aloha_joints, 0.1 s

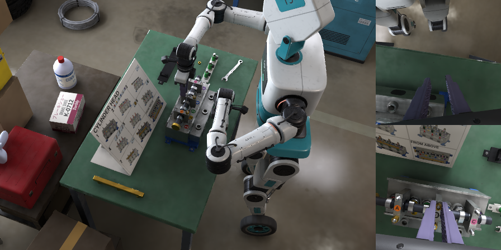R joints 87 18 -83 91 -93 96 -95, 458 -39 983, -1 0 -100, -22 -98 0, 12. L joints 87 38 -99 134 81 -84 -81, 289 116 920, 0 -1 -100, -3 100 -1, 32. Torso joints 403. Base. Camera 401 1168 2517, 1 -56 -83, -100 -8 4
[1.525, 0.662, -1.722, 2.346, 1.417, -1.461, -1.414, 0.25, 1.514, 0.311, -1.454, 1.582, -1.619, 1.676, -1.652, 0.09, 0.403, 0.000, 0.000, 0.000]

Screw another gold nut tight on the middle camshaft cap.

[1.526, 0.663, -1.722, 2.345, 1.418, -1.461, -1.415, 0.25, 1.503, 0.313, -1.447, 1.584, -1.626, 1.677, -1.148, 0.00, 0.403, 0.000, 0.000, 0.001]
